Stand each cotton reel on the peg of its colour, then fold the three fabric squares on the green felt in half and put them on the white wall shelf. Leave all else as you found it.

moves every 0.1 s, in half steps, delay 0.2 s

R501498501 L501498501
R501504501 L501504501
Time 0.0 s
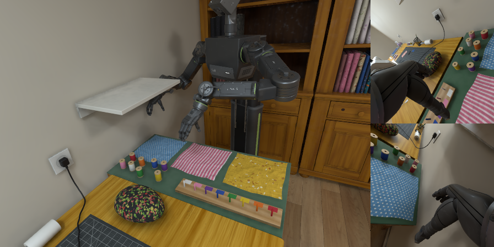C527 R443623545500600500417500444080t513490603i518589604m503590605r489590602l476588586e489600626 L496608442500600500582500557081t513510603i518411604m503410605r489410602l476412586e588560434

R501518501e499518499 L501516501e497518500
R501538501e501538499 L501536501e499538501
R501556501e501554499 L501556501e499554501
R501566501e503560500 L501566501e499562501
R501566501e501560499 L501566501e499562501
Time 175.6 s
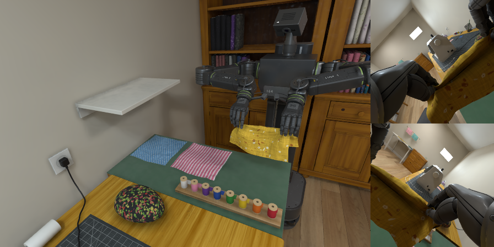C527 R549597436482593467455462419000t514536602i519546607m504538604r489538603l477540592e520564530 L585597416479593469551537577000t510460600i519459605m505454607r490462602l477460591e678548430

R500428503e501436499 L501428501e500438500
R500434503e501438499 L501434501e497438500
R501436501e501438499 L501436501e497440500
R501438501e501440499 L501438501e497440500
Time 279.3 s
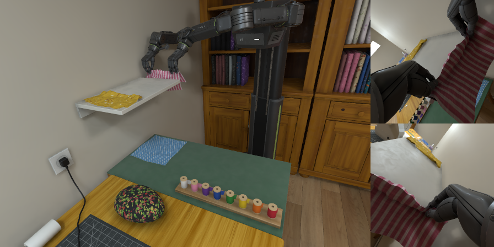C527 R442559547495600495435493424000t513534605i518542606m503541607r489538602l477540591e498521632 L479558527494600495579507561000t520454599i517448607m504468601r489461602l476460592e563502501

R483502455 L483506455500500500500
R482504454500500500500 L481508452
R481502452 L479506454
R481506452 L478506452
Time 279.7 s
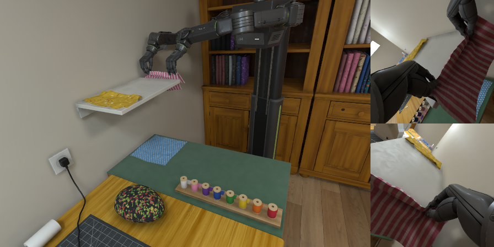C527 R440559542496600495435493424000t513534605i518542606m503541607r489538602l477540591e497522626 L477558522494600496579507561000t520454599i517448607m504468601r489461602l476460592e564505500

R479506454 L479508454e498526510
R478504452 L481506452
R479502454 L481506452
R481502455 L482506454
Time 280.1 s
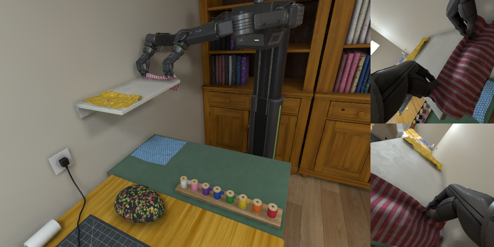C527 R436560535496600495435493424000t513534605i518542606m503541607r489538602l477540591e497522616 L473560515495600496579507561000t520454599i517448607m504468601r489461602l476460592e564507501

R483500461 L483504458
R487498468 L487502468
R492500477 L492500477
R498498486 L496498487
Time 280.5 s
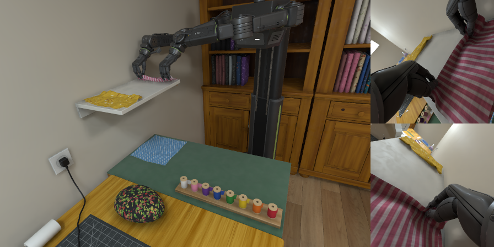C527 R433561528496600494435493424000t513534605i518542606m503541607r489538602l477540591e497520606 L469561508495600496579507561000t520454599i517448607m504468601r489461602l476460592e563510502

hold
hold
hold
hold
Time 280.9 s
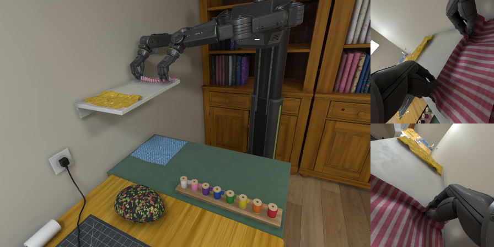C527 R431561525496600495435493424000t513534605i518542606m503541607r489538602l477540591e498519601 L467561505495600496579507561000t520454599i517448607m504468601r489461602l476460592e563510503

hold
B505503500
B514507500
B525512500
B534516500
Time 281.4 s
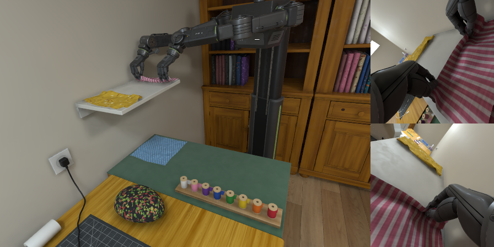C527 R431560524495600494435493424000t513534605i518542606m503541607r489538602l477540591e498519600 L467560505494600495579507561000t520454599i517448607m504468601r489461602l476460592e563510503

B541519500
B545521500
B546521500
L507494505500500500500 B544520499
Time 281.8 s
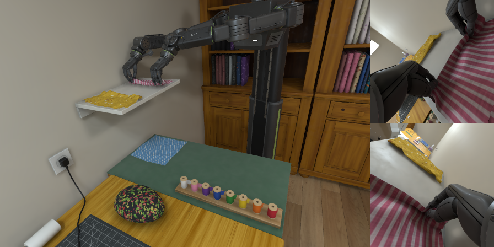C527 R423561509496600495435493424000t513534605i518542606m503541607r489538602l477540591e492519587 L459561490495600496579507561000t520454599i517448607m504468601r489461602l476460592e556511491

B539518499
B532515500
B522511500
B512505500
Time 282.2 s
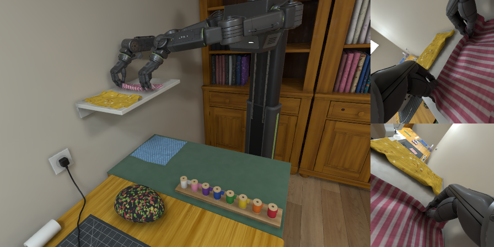C527 R413561493496600495435493424000t513534605i518542606m503541607r489538602l477540591e482519571 L449561473495600496579507561000t520454599i517448607m504468601r489461602l476460592e546510473

hold
hold
hold
hold
